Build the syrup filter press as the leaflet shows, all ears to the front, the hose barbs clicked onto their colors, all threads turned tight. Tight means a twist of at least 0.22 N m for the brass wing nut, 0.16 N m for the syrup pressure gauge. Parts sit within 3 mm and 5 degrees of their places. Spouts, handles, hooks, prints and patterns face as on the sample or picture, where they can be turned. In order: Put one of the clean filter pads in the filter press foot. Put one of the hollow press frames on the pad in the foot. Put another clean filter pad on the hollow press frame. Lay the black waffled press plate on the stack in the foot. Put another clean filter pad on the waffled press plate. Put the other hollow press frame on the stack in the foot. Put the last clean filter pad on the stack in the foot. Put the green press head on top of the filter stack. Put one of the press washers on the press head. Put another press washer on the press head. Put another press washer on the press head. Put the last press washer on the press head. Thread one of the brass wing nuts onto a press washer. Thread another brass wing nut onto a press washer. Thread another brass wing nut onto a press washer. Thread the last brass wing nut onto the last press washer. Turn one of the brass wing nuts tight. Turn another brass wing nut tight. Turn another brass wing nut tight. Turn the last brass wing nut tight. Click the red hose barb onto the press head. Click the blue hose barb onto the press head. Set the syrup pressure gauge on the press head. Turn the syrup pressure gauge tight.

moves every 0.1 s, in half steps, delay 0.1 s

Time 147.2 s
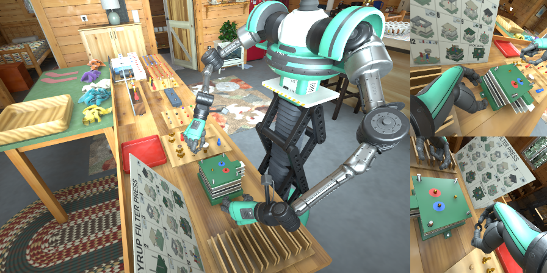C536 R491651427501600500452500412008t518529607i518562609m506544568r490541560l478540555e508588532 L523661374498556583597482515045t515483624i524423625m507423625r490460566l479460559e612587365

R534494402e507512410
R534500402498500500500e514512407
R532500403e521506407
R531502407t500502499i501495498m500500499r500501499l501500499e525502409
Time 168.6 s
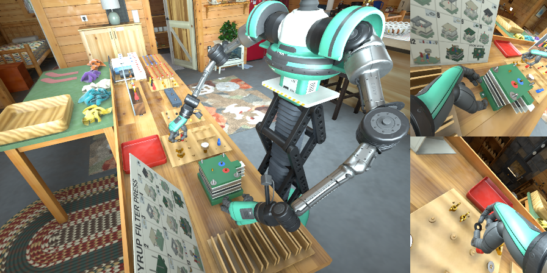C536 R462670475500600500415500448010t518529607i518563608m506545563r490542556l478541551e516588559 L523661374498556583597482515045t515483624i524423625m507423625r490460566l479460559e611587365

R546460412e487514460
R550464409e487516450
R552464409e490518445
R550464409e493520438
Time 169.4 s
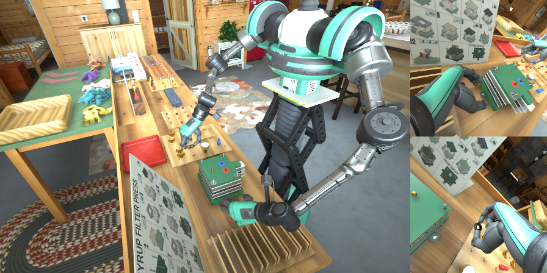C536 R483653437501600499414501448010t518529607i518563608m506545563r490542556l478541551e513595533 L523661374498556583597482515045t515483624i524423625m507423625r490460566l479460559e611587365

R545494418
R532508440
R520520463
R511516483
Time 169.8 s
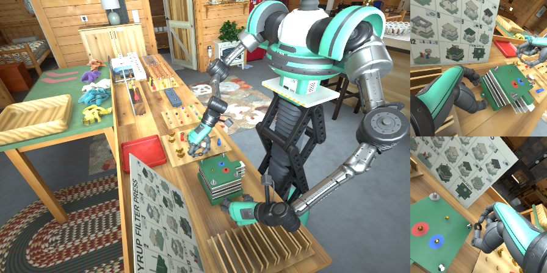C536 R491653421501600499414500448010t518529607i518563608m506545563r490542556l478541551e515598520 L523661373498556583597482515045t515483624i524423625m507423625r490460566l479460559e611587366

hold
hold
hold
hold
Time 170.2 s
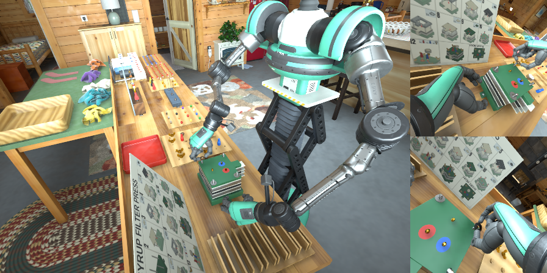C536 R492654420501600498414500448010t518529607i518563608m506545563r490542556l478541551e516598519 L523661374498556583597482515045t515483624i524423625m507423625r490460566l479460559e611587366

hold
Rt499505497r500501500
hold
hold
R498504498
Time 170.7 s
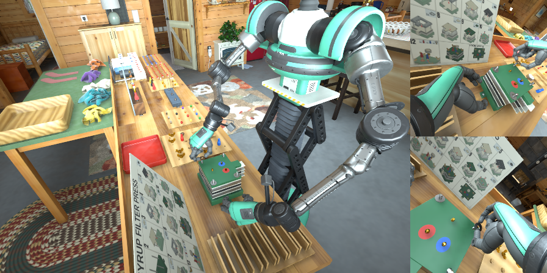C536 R492654420501600498414500448010t517529607i518563608m506545563r490543556l478541551e516598519 L523661373498556583597482515045t515483624i524423625m507423625r490460566l479460559e611587366

R496506499
R496508499
R498508500
R500510500
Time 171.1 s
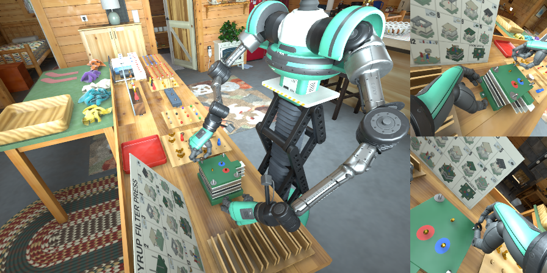C536 R491656420501600498414500448010t517529607i518563608m506545563r490543556l478541551e516598519 L523661373498556583597482515045t515483624i524423625m507423625r490460566l479460559e611587366

R500514500
R500520500
R500518500
R500510500
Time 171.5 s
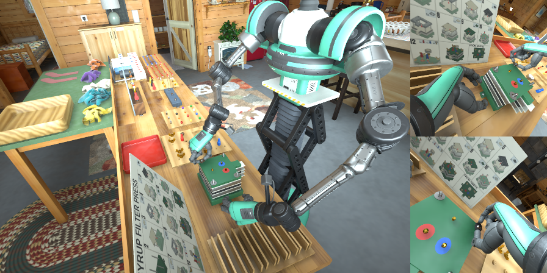C536 R492659420501600498414500448009t517529607i518563608m506545563r490543556l478541551e517599519 L523661373498556583597482515045t515483624i524423625m507423625r490460566l479460559e611587366

Rt500503499i501495498m500500501
Rt500501499i501496498m500500502r500499502l501500502
Rm500499503r500499503l501499503
Ri500497499r500499502l500499501
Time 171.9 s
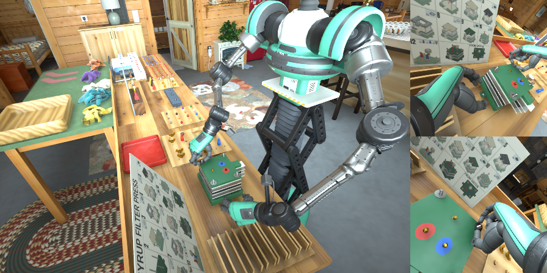C536 R491660420501600498414500448010t516529607i518563608m506545564r490542557l478541552e517600519 L523661373498556583597482515045t515483624i524423625m507423625r490460566l479460559e611587366

Rt500501500i500499500m500500499r500500499l500500499
Rt500499500i500501500m500501498
Ri500502500
Rt500497500i500503500r500501499
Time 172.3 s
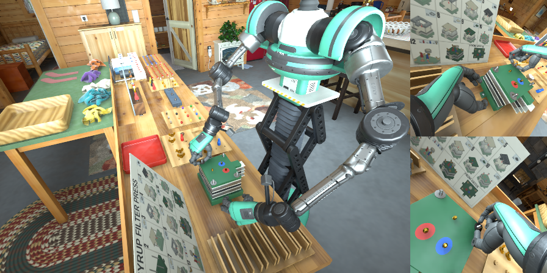C536 R491660420501600498414500448010t516529607i518563608m506545564r490542557l478541552e517600519 L523661373498556583597482515045t515483624i524423625m507423625r490460566l479460559e611587366

Rt500493501i499508500m500499504r500500502l501499502
Rt500495500m500500506r500497504l501498505
Rt500497499i499504499m500500506r500498506l500499505
Rm500500506
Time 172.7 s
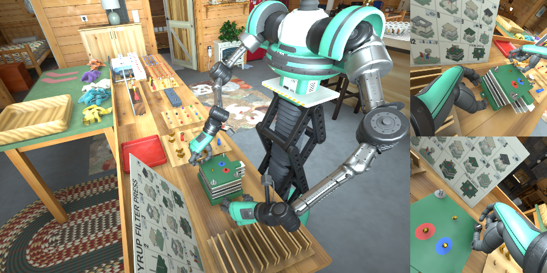C536 R491660420501600498414500448020t516523607i517571608m506544568r490540560l479539555e517600519 L523661373498556583597482515045t515483624i524423625m507423625r490460566l479460559e611587366

Rr500500504l500500502
Rm500499503r500500502
Rr500500502l500500502
R500496500m500500501r500500502
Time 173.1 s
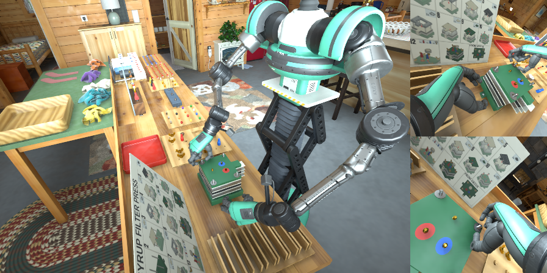C536 R491660420501600498414500448020t516523606i517571607m506544573r490540564l478539558e517600519 L523661373498556583597482515045t515483624i524423625m507423625r490460566l479460559e611587366

R500480500l501500501
R499462504l501500501
R491462526e482486529
R481474555e481484553
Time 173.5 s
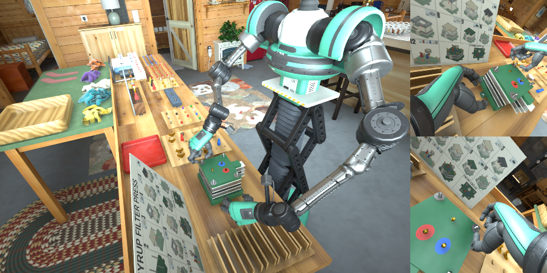C536 R491654420501600498414500448020t517523606i517571607m506544574r490540566l479539559e515598521 L523661373498556583597482515045t515483624i524423625m507423625r490460566l479460559e611587365

R473492580500498498500e487486579
R464504598500496500500e494484592
R464516606e501480596
R464518604502498500500
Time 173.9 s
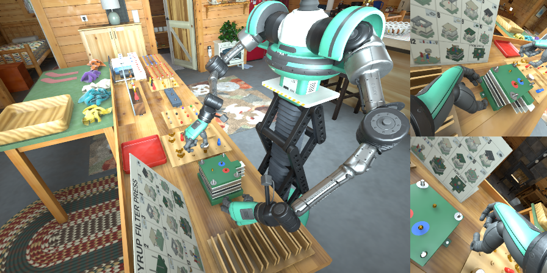C536 R485653439500600498415500447020t516523606i517571607m506544574r490540566l479539560e513594540 L523661373498556583597482515045t515483624i524423625m507423625r490460566l479460559e611587366

R463522602502496500500
R463522602
R464522604500498500500
R461520603500498500500
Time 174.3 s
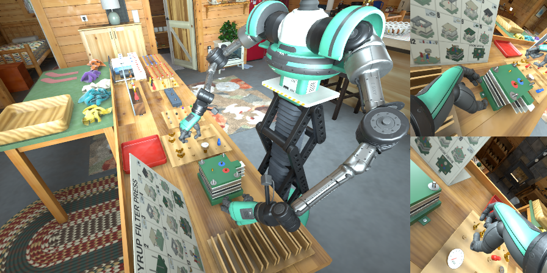C536 R476658461500600499416500445020t516523606i517571607m506544574r490540566l479539560e516588559 L523661373498556583597482515045t515483624i524423625m507423625r490460566l479460559e611587366

R462522605500496500500e512456563
R464522604
R463520602500498500500
R463520602502498500500
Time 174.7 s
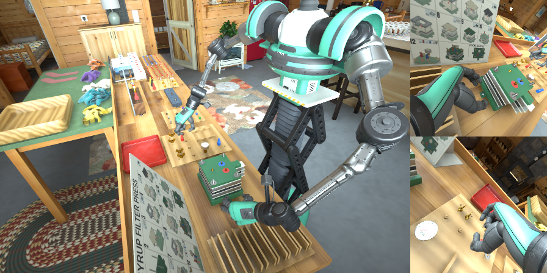C536 R468663484500600499418500443020t516523606i517571607m506544574r490540566l479539560e519579571 L523661374498556583597482515045t515483624i524423625m507423625r490460566l479460559e611587366

R464518596502498500500
R468516587500498500500
R476514569500498500500
R484510549500498500500
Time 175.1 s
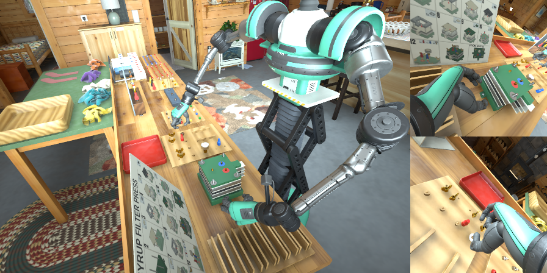C536 R461667504500600500419500442020t516523606i517571607m506544574r490540566l479539560e522573578 L523661373498556583597482515045t515483624i524423625m507423625r490460566l479460559e611587365

R491504524
hold
hold
hold
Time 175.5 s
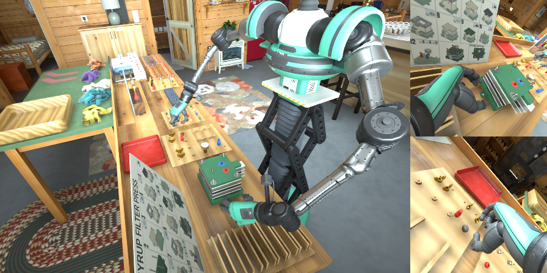C536 R459668509500600500419500441020t516523606i517571607m506544574r490540566l479539560e522572578 L523661373498556583597482515045t515483624i524423625m507423625r490460566l479460559e611587365

hold
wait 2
R506522490
R511544483
R509554486
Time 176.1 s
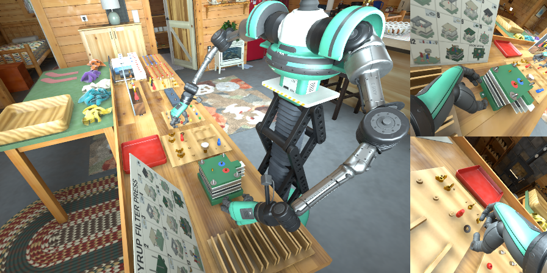C536 R461673507500600500419500441020t516523606i517571607m506544574r490540566l479539560e522575576 L523661373498556583597482515045t515483624i524423625m507423625r490460566l479460559e611587365

R504552491
R502540498
R500524500
R500510500
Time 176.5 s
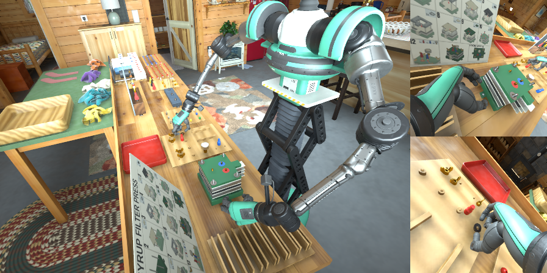C536 R461681506500600500419500441020t516523606i517571607m506544574r490540566l479539560e522581573 L523661373498556583597482515045t515483624i524423625m507423625r490460566l479460559e611587365

R500504500
hold
hold
Rt500503500i500497500
Rt501505500i501495500
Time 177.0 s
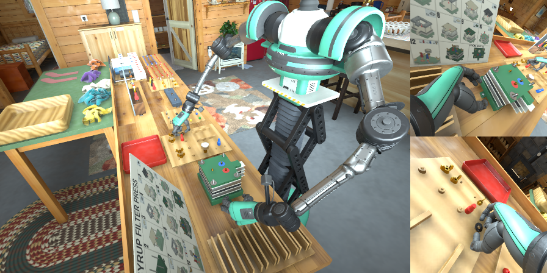C536 R461682506500600500419500441019t516523606i517570607m506544574r490540566l479539560e522581572 L523661373498556583597482515045t515483624i524423625m507423625r490460566l479460559e611587365

hold
Ri501495500
Rt500502500i500495500
Ri500495500
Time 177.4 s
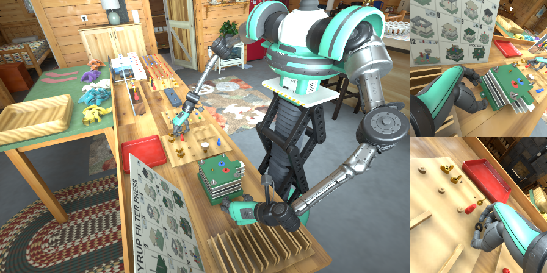C536 R461682506500600500419500441011t517528606i518564608m506544574r490540566l479539560e522581572 L523661373498556583597482515045t515483624i524423625m507423625r490460566l479460559e611587365

Rt500503500i500495500
Rt500499500i500499500
Rt500502499i500498499m500500498r500500498l500500499
Rt501503498i501497498m500500497r500500497l500500497
Rt501505498i501496498m500500497
